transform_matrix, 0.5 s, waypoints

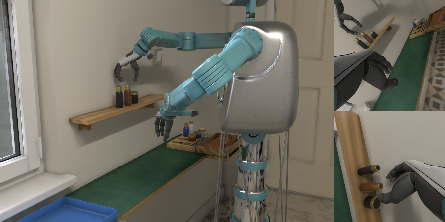R 566 -35 433, 10 -36 -93, 97 26 0, 48, tips 16 15 124, 21 78 125, 4 78 125. L 344 199 243, 15 -21 -97, -56 79 -26, 26, tips 15 -27 124, 21 -67 125, 4 -68 125. Base. Camera -33 1699 678, 23 -95 -21, -97 -23 -1
right matrix: -0.240 0.966 0.096 0.566 0.898 0.259 -0.357 -0.035 -0.369 0.001 -0.929 0.433; gripper: 0.048; thumb: 0.016 0.015 0.124; index: 0.021 0.078 0.125; middle: 0.004 0.078 0.125
left matrix: -0.813 -0.562 0.151 0.344 -0.582 0.786 -0.208 0.199 -0.002 -0.257 -0.966 0.243; gripper: 0.026; thumb: 0.015 -0.027 0.124; index: 0.021 -0.067 0.125; middle: 0.004 -0.068 0.125
base: 0.000 0.000 0.000

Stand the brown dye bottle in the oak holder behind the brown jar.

right matrix: -0.240 0.966 0.098 0.569 0.893 0.259 -0.368 -0.033 -0.381 -0.001 -0.925 0.398; gripper: 0.039; thumb: 0.015 0.020 0.124; index: 0.021 0.073 0.125; middle: 0.004 0.074 0.125
left thumb: 0.015 -0.026 0.124; middle: 0.004 -0.067 0.125
